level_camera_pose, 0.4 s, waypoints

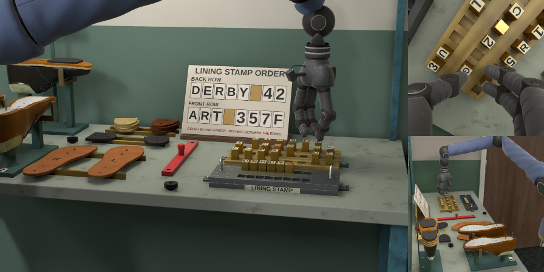R 269 411 1617, 0 100 0, -38 0 93, 23, tips 0 -23 176, 15 22 178, -15 22 178. Base. Camera 1294, 0 25 97, 100 1 0
R567603654500600500462500593023t500500500i500500500m500500500 B500500500

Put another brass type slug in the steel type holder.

R571604662500600500515500599023
